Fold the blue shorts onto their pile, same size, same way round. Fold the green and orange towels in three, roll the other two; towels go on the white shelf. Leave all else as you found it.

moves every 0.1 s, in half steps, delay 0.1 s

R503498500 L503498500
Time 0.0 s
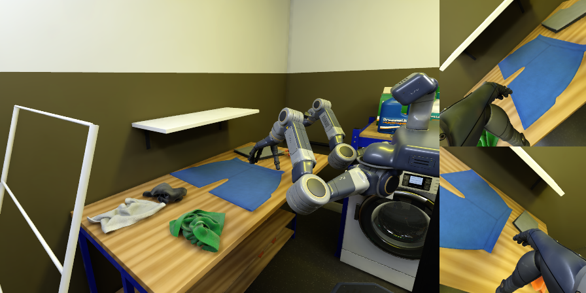C516 R604589564500600500433500574096t515488623i521606624m504606625r487607622l472604602e629586488 L544589480500600500567500426096t515512623i521394624m504394625r487393622l472396602e557581395

R503494500 L503494500
R504484499e500486500 L504484499e500486500
R504472499e500472500 L504470499e500472500
R503458500e500462503 L503456500e498460504
R503448500e499454506 L503448500e498454504
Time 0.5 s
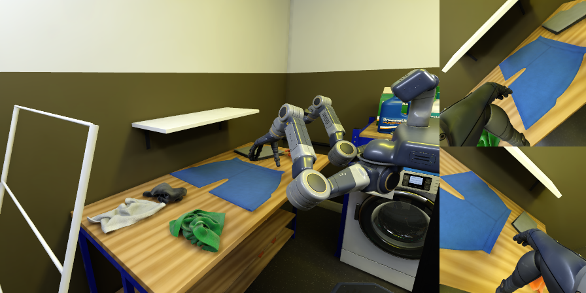C516 R604583564500600500433500574096t515488623i521606624m504606625r487607622l472604602e629581488 L544583480500600499567500426096t515512623i521394624m504394625r487393622l472396602e557575395

R503450500e500452503 L503450500e498454504
R503454500e500456500 L503454500e498456501
R502456499e500458500 L503454500e498456501
R503456498e500456500 L503454498e500458500
R504458499e500460500 L504458499e500460500
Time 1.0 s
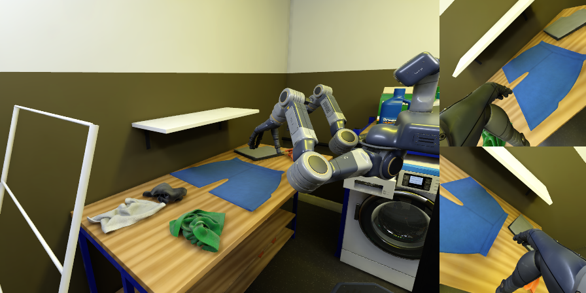C516 R604570564500600500433500574096t515488623i521606624m504606625r487607622l472604602e629568489 L544570480500600499567500426096t515512623i521394624m504394625r487393622l472396602e557562396

R503460500e500462500 L503460500e500460500
R503460500e500462500 L503460500e498462501
R503460500e500460500 L503458500e498460501
R504464499e500462497 L504464499e500464497
R504476499e500474497 L504476499e500474497
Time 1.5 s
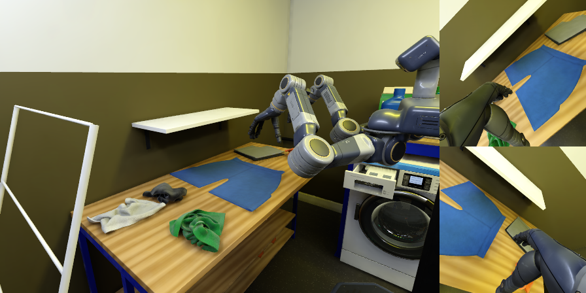C516 R604559564500600500433500574096t515488623i521606624m504606625r487607622l472604602e629557488 L544559480500600500567500426096t515512623i521394624m504394625r487393622l472396602e557551395

hold
hold
hold
hold
hold
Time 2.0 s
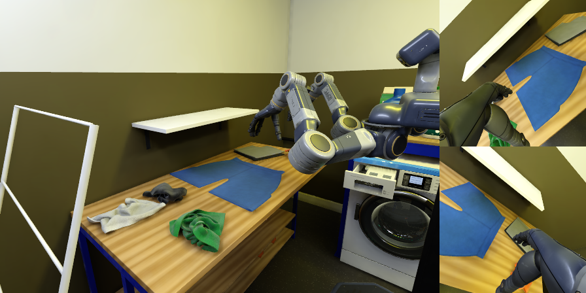C516 R604558564500600500433500574096t515488623i521606624m504606625r487607622l472604602e629555488 L544558480500600500567500426096t515512623i521394624m504394625r487393622l472396602e557550395

B501501501
B508505504
B520511510
B533519517
B542524522
B545526523
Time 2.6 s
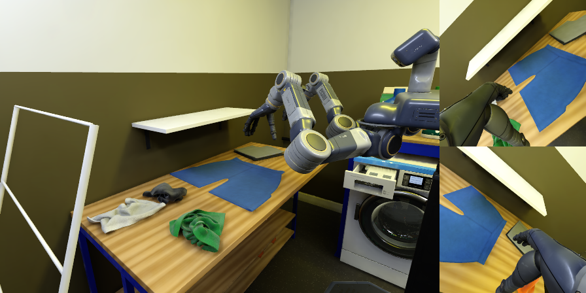C516 R590558564500600500430500572096t515488623i521606624m504606625r487607622l472604602e613555490 L533558478499600500570500429096t515512623i521394624m504394625r487393622l472396602e546550394

B543526522
B537522520
B528516515
L513492498 B515508508
hold
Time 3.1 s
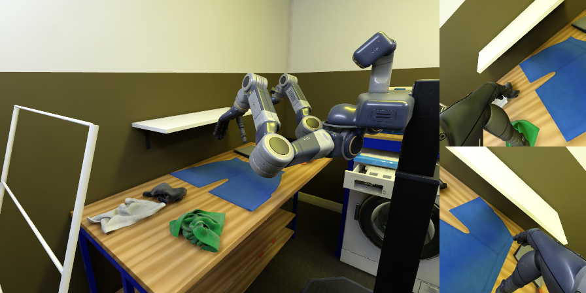C516 R557558564501600500425500566096t515488623i521606624m504606625r487607622l472604602e590555492 L506559474500600500575499434096t515512623i521394624m504394625r487393622l472396602e529550391

hold
hold
hold
hold
hold
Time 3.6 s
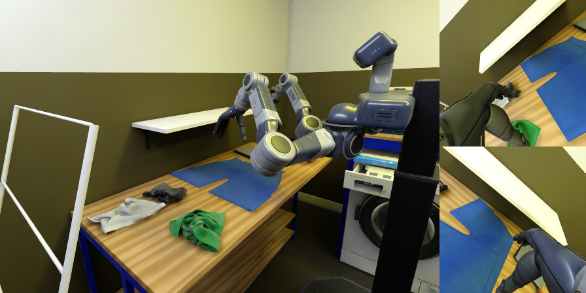C516 R558558564500600500425500566096t515488623i521606624m504606625r487607622l472604602e591555492 L508558474500600500575500434096t515512623i521394624m504394625r487393622l472396602e530550391

hold
hold
hold
hold
hold
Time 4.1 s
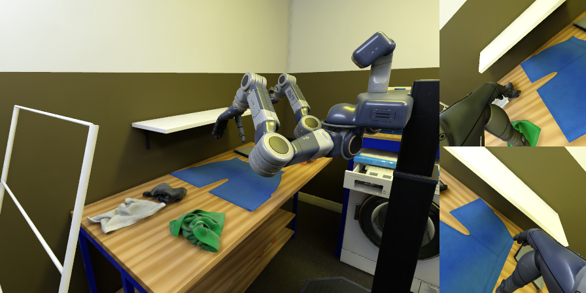C516 R558558564500600500425500566096t515488623i521606624m504606625r487607622l472604602e591555492 L507558474500600500575500434096t515512623i521394624m504394625r487393622l472396602e530550391

R502494506501502502500
R505486514504504505500e498504514
R508474521507508510500e495508521
R511466529508510514500e495510531
R513456535510512517500e495512536
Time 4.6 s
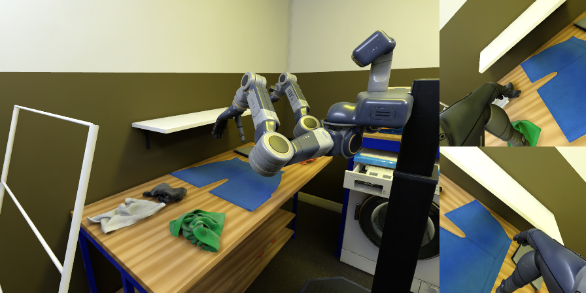C516 R558554568495600504428494569096t515488623i521606624m504606625r487607622l472604602e590557496 L507559474500600500575500434096t515512623i521394624m504394625r487393622l472396602e530550391

R517446540514514519500e495512541
R520440540517516520500e496516555
R520430540519516523500e499518566
R520428537521514525500e502518566
R522424533525512524500e506520568
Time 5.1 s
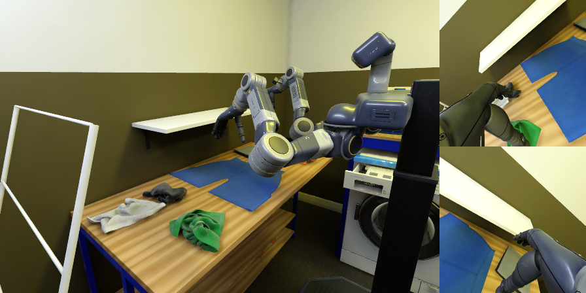C516 R561537579478595521442470576096t515488623i521606624m504606625r487607622l472604602e589561511 L507558474500600500575500434096t515512623i521394624m504394625r487393622l472396602e530550391

R522424526527512523500e511524579
R517428517527508520500e517526584
R513434508529504519500e524524587
R509446498529502516500e531526586
R500460490527498510500e537526584
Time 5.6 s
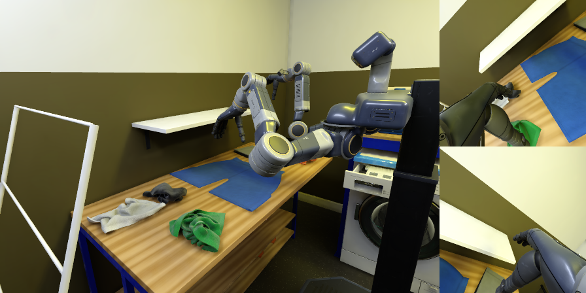C516 R564517585464580547456441568096t515488623i521606624m504606625r487607622l472604602e595567534 L507558474500600500575500434096t515512623i521394624m504394625r487393622l472396602e530550391

R492474486525494507500e546522586
R487490482522490503500e557520590
R483510483519486499500e568518592
R478530484514484495500e578516589
R478554487506482491500e585514581
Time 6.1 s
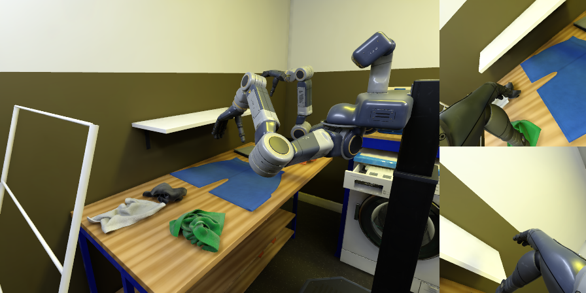C516 R560514581458568560453427549096t515488623i521606624m504606625r487607622l472604602e612572559 L507558474500600500575500434096t515512623i521394624m504394625r487393622l472396602e530550391

R482580489499482486500e586514569
R490602493493484480500e588514559
R499618496485486476500e594510553
R510628497478490474500e592508544
R523636498473492473500e589508533
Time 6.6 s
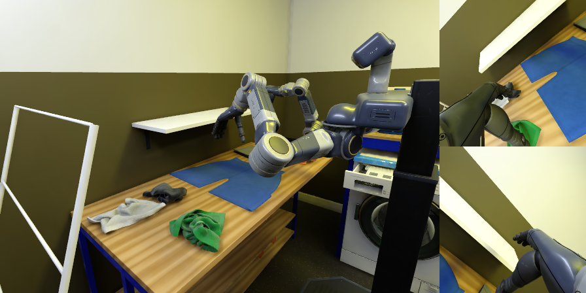C516 R556542579463578550434440545096t515488623i521606624m504606625r487607622l472604602e637575574 L507558474500600500575500434096t515512623i521394624m504394625r487393622l472396602e530550391

R533636498470496473500e586508526
R544630495468500474500e580506518
R550622490468502477500e573504511
R552610486469504478500e565504507
R552594486470506480500e555502504
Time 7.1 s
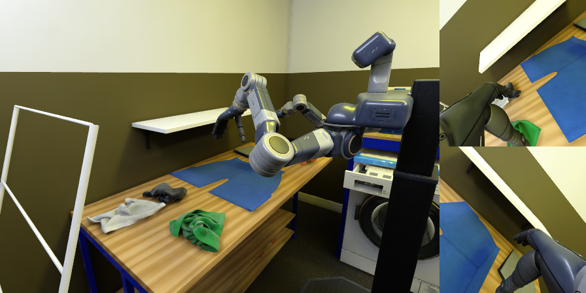C516 R568579576484596524423472558096t515488623i521606624m504606625r487607622l472604602e659577579 L507558474500600500575500434096t515512623i521394624m504394625r487393622l472396602e530550391

R549580486473506483500e547500500
R544566485476506485500e540500500
R536550485480506487500e529500499
R526534488486504491500e519500499
R517518493492502496500e512500499
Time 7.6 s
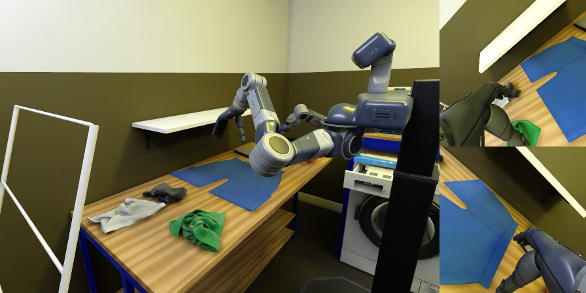C516 R580598571499600502424497565096t515488623i521606624m504606625r487607622l472604602e669578579 L507558474500600499575500434096t515512623i521394624m504394625r487393622l472396602e530550391

R509506496
hold
hold
hold
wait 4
R502504499t500505501i500495501m500494500r500494500l500496502 L510512503t500495501i500505501m500506500r500506500l500504502
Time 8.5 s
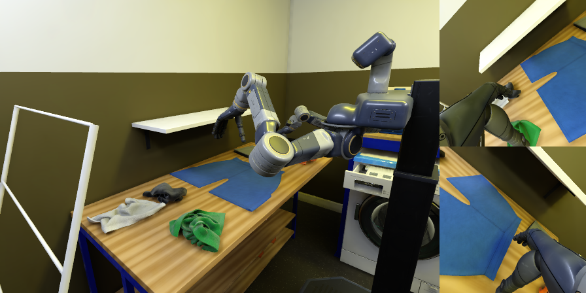C516 R581600571500600500425500566096t515488623i521606624m504606625r487607622l472604602e670578579 L507558474500600499575500434096t515512623i521394624m504394625r487393622l472396602e530550391

R502510496t500512501i500488501m500488500r500488500l500491505 L518526504t500489501i500512501m500512500r500512500l500509505
R501516494t500512501i500486501m500488500r500488500l500493504 L525540507500502500500t500488501i500514501m500512500r500512500l500507504
R500520493t500512500i500489500m500488500r500488500l501494503 L530550507t500487500i500511500m500512500r500512500l501506503
R500526493499500498500t500504500i500499500m500499500r500494500l501494502 L534560509t500496500i500501500m500501500r500506500l501506502
R498528494t501519500i500491500m500495500r500494500l500493502 L534564509500502500500t500481500i500509500m500506500r500506500l500507502e507536492
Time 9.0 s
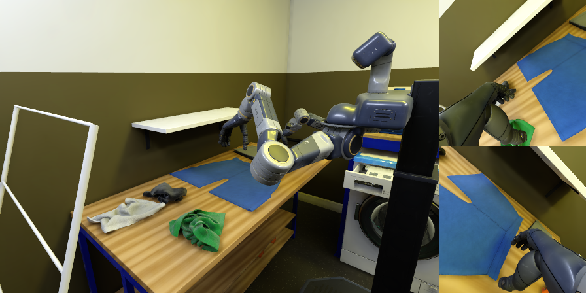C516 R581605569500600500425500566071t515504624i521590626m504591625r488590622l473593608e671581577 L514570476500600499574500433071t515496624i521410626m504409625r488410622l473407608e530558390

R497528492t500504500i500496500m500495500l500496501 L534566509t500496500i500504500r500504500l500504501e508534491
R498528491m500495500l500497501 L532564509l500503501e508538494
R500528493m500497500 L530566507503502500500m500502500e514542495
R500528493 L530568507
R500528493 L529566506500502500500
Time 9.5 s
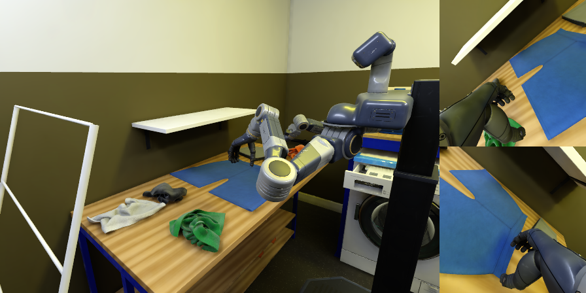C516 R580613568500600500425501566062t515508624i521585626m504586625r488586622l473588609e671585575 L522589479500600500573500432063t515492624i521415626m504414625r488414622l473412609e534569388

R501530494 L528566507
R499530496e504510495 L526568505500502500500
R498530494 L525568504
R500530493 L522568503500502500500e522536493
R502530493 L522568503e524534492
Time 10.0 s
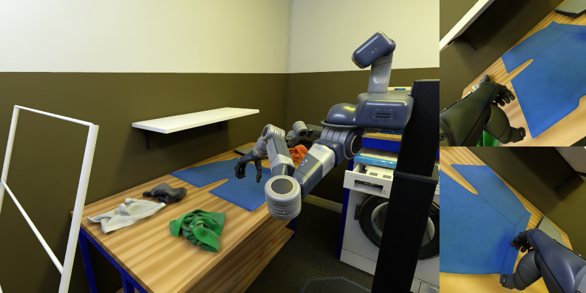C516 R579622566500600500425501566062t515508624i521585626m504585625r488586622l473587609e672589573 L529609480500600500572500430063t515492624i521414626m504414625r488414622l473412609e539581387

R502530493 L521570502e528536491
R501530494 L518570501e530538493
R502528496 L516566501e528534494
R500526497 L514560499e525528494
R500522497 L512548499e521520495
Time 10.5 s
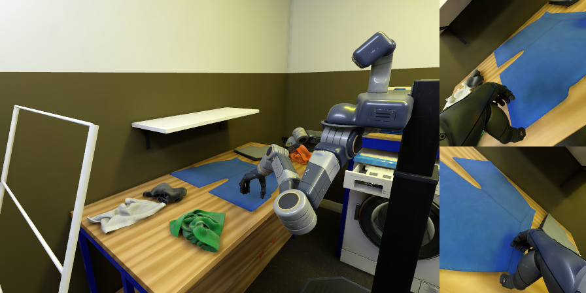C516 R579630565500600500425501566062t515508624i521585626m504585625r488586622l473587609e674593571 L533627481500600500572500430063t515492624i521414626m504414625r488414622l473413609e547590385

R502514496 L507534500e515514496
R502506496 L504518499e507506500
R502502499
hold
hold
hold
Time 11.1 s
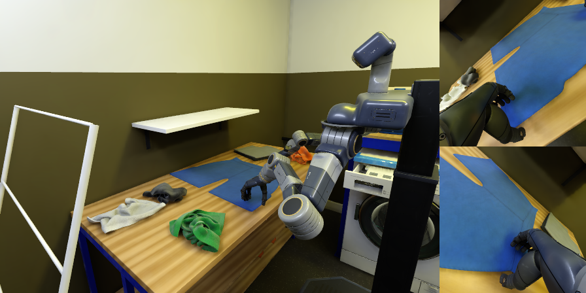C516 R579632565500600500425501566062t515508624i521585626m504585625r488586622l473587609e674594570 L534632481500600500572500430063t515492624i521414626m504414625r488414622l473413609e549592384

hold
hold
L502498499
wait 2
R502502499 L502502499
R502506499 L502506499
R502510499 L502510499
R502514499 L502512499
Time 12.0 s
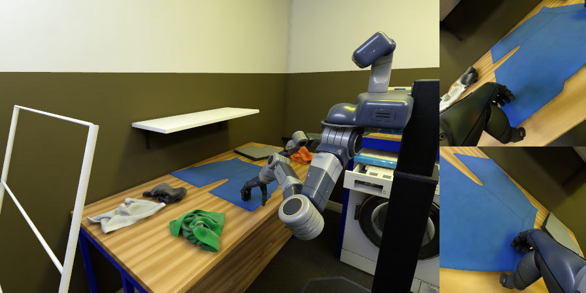C516 R579634565500600500425501566062t515508624i521585626m504585625r488586622l473587609e674595570 L534634481500600500572500430063t515492624i521414626m504414625r488414622l473413609e550592384

R502516499 L502514499
R502514499 L503514500
R503510500 L503512500
R503508500 L502508499
L502504499
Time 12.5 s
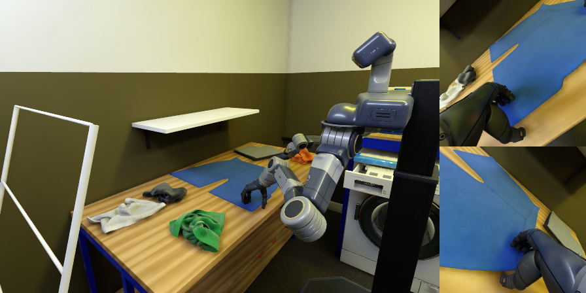C516 R579637565500600500425500566062t515508624i521585626m504585625r488586622l473587609e675596568 L534637481500600500572500430063t515492624i521414626m504414625r488414622l473413609e551593384

R502506499
Li500501500m500501500
hold
Rt500504500i500496500m500496501r500496500l500497500 Lt500496500i500503500m500504500r500504500l500504500
Rt500505500m500495501r500495500l500496500 Lt500495500i500505500m500505500r500505500
Rt500505500i500496500m500495500r500495500l500496500 Lt500495500r500505500l500504500
Rt500504500i500495500m500495500r500495500l500496500 Lt500496500i500505500m500505500r500505500l500504500
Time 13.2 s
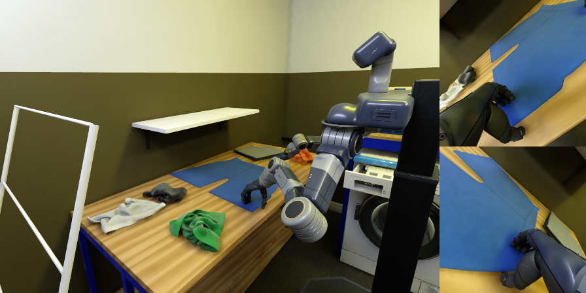C516 R579637565499600501425499566056t515512624i521583626m504583625r488582622l473584609e675596568 L534637481500600500572501430057t515488624i521417626m504417625r488418622l473417609e551593384

Rt500504500m500495500r500495500l500496500 Lt500496500i500505500m500505500r500505500
Rt500504500i500495500m500495500r500495500l500497500 Lt500496500i500505500r500505500l500503500
Rt500504500i500495500m500495500r500495500l500497500 Lt500496500i500505500m500505500r500505500l500503500
Rt500504500i500495500m500495500r500495500l500497500 Lt500496500i500505500r500505500l500503500
Rt500504500i500495500m500495500r500495500l500496500 Lt500496500i500505500m500505500r500505500l500503500
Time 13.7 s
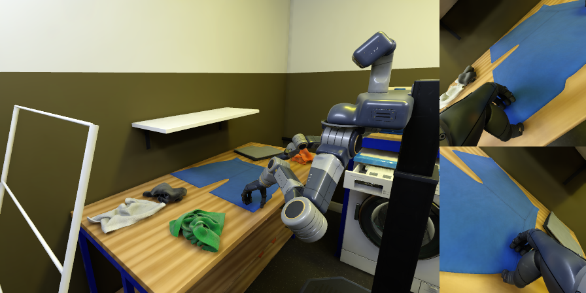C516 R579637565499600501425499566046t515517624i521578626m504578625r488574622l473578609e675596568 L534637481500600501572501430046t515482624i521422626m504422625r488426622l473422610e551593384

Rt500504500i500494500m500495500r500495500 Lt500496500i500506500m500505500r500505500l500503500
Rt499504500i500494500m500495500r500495500l500496500 Lt499496500i500506500m500505500r500505500l500504500
Rt499504500i500494500m500495500r500495500l500496500 Lt499496500i500506500m500505500r500505500
Rt500504500i500494500m500495500r500495500l500496500 Lt500496500i500506500m500505500r500505500l500504500
Rt500505500i500493500m500495500r500495500l500496500 Lt500495500i500507500m500505500r500505500l500504500
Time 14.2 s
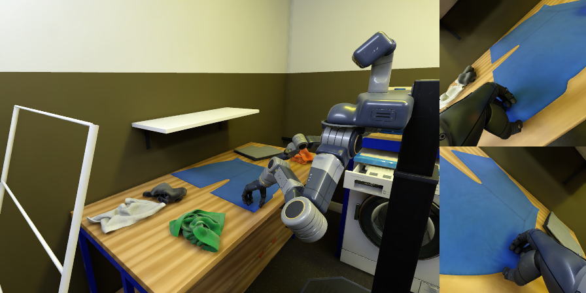C516 R579637565499600500425499566035t515523625i521573626m504572625r488566622l473572610e675596568 L534637481500600501572501430034t515477625i521427626m504428625r488434622l473427610e551593384

Rt500505500i500493500m500495500r500495500l500495500 Lt500495500i500507500m500505500r500505500l500505500
Rt500505500i500492499m500495500r500495500l500495500 Lt500495500i500508499m500505500r500505500l500505500
Rt500505500i500492499m500495500r500494500l500494500 Lt500495500i500509499m500505500r500505500l500505500
Rt500506500i500492499m500495500r500494500l500494500 Lt500495500i500508499m500505500r500505500l500506500
Rt499506500m500495500r500494500l500494500 Lt500494500i499507500m500505500r500505500l500506500
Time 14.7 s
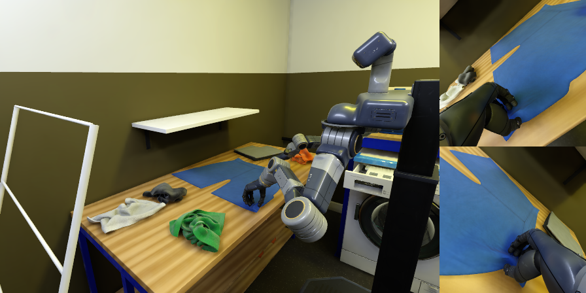C516 R579637565499600500425499566021t516529625i522565626m505565625r488558622l472564610e675596568 L534637481500600501572501430020t515470625i522435626m504435625r488442622l472435610e551593384

Rt499506499i499494499m499495500r500494500l500494500 Lt500494500i499507500m500505500r500505500l500506500
Rt499507499i499494500m499495500r500494499l500494500 Lt500493499i500508499m500505500r500505500l500506500
Rt499507499m500495500r500494499l500494500 Lt500493499i500509499m500505500r500506500l500506500
Ri500494500m500495500r500495500l500494500 Lt500494500i500508499m500505500r500506500l500506500
Rt500505500i500493500m500495500r500497500l500494500 Lt500495500i500508499m500505500l500506500
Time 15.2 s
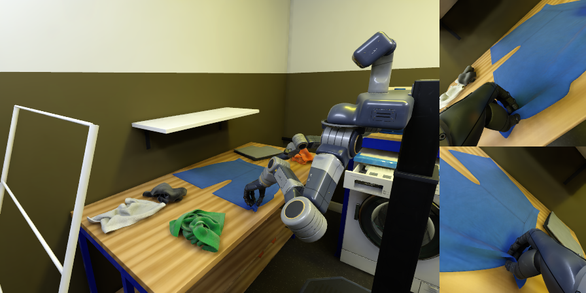C516 R579637565499600500425500566007t515536625i521558626m504558625r487549622l472554610e675596568 L534637481500600501572501430005t515463625i521443627m504442626r488450622l472445610e551593384

Rt500506500i500493499m500495500 Lt500493500i500503499m500506500r500502499l500505499
Rt500507500i500498499m500494500 Lt500494499m500506499
Rt500505499m500494499 Lt502480492i498513495m500506497
Rt500512496i500492497m500496498 Lt504464482i497522491m500510494
Rt503529487i499482494m501492496 Lt507453470i497529486m501514492
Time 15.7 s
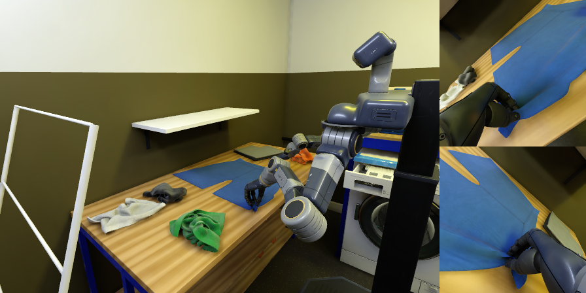C516 R579636565500600500425500566002t515538626i521555626m504554626r487547622l472549610e675596568 L534636481500600501571500430000t515461625i521446626m504445626r487453621l472451609e551593384

Rt505543475i498474488m501488493 Lt507454471
Rt506547470i496473486m501486492
Rt506548471i496473486 L500506497
Rm503486493 Lm498512494
Ri497472486
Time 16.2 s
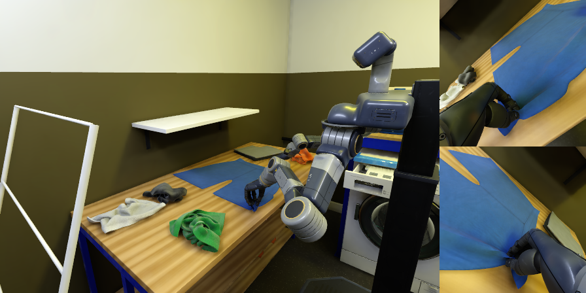C516 R579636565500600500425500566000t515539625i521553626m501553625r487547622l472549610e675596568 L534637481500600501572500430000t515459625i522446627m507447625r487453621l472451609e551593384

hold
Li496529485
hold
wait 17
R503502498 L501498494
R505494496 L502488493
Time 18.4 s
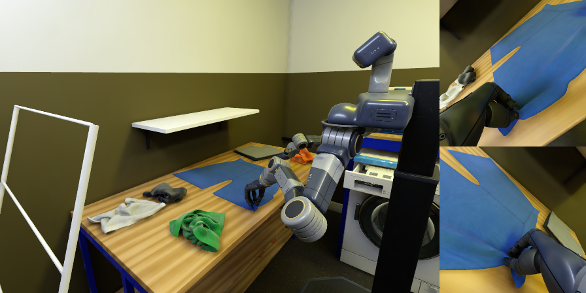C516 R579636565500600500425500566000t516539625i521553627m506554626r487547622l472549610e675596568 L535636481500600500572500430000t514459625i522446627m503447625r487453621l472451609e551593384

R506484495 L505474494
R510474493 L508462494
R510468490e496484511 L511456492
R510466490 L511454492
R508466491 L510454493
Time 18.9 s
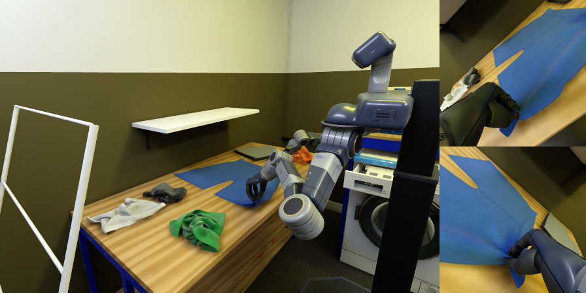C516 R581630563500600500425500566000t516539625i521553627m506554626r487547622l472549610e675593570 L536626479500600500572500430000t514459625i522446627m503447625r487453621l472451609e549591383

R508468491 L510454493
R510470490 L511454494e478480507
R512470489499500498500 L512456493
R512470489 L511456492499500498500
R512470489498500497500 L511454492498500497500
